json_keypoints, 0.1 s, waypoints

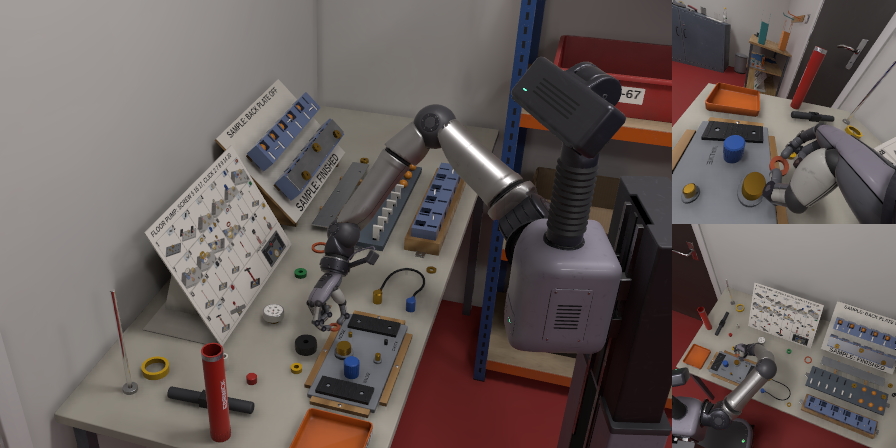R 451 -118 76, -30 37 -88, 76 65 1, 10, tips 15 23 91, 15 53 92, 5 38 55, -8 36 48. Base. Camera 400 1149 1126, 3 -85 -53, -100 -4 0
{"arm": {"points": [487.3, -162.1, 181.9, 439.9, -127.3, 76.2, 462.6, -108.1, 76.5], "thumb": [14.8, 23.0, 91.0], "index": [14.8, 53.2, 91.8], "middle": [5.3, 37.6, 54.7], "ring": [-8.4, 35.7, 48.5]}, "base": [0.0, 0.0, 0.000]}

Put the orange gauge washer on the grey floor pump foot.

{"arm": {"points": [445.8, -136.0, 181.4, 394.5, -107.7, 76.2, 406.5, -91.7, 76.6], "thumb": [14.3, 26.0, 89.7], "index": [15.7, 47.8, 89.7], "middle": [5.3, 37.5, 53.9], "ring": [-8.4, 35.8, 48.4]}, "base": [0.7, 0.6, 0.000]}
